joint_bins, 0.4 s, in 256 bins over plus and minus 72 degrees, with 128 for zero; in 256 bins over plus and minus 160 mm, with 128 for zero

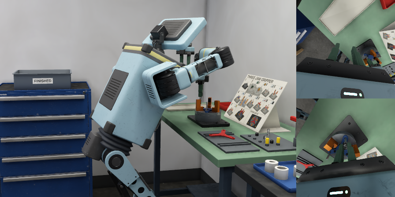R joints 137 -3 -98 84 -68 83 123, 430 98 156, 0 0 -100, 62 79 0, 12. L joints 149 59 -91 97 111 -114 -109, 455 359 306, 0 0 -100, 49 -87 0, 38. Torso joints 405. Base. Camera -628 -1768 487, 36 92 -17, 93 -36 1

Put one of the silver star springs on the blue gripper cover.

126 128 126 129 126 125 129 17 128 128 128 128 128 128 128 89 128 128 128 128
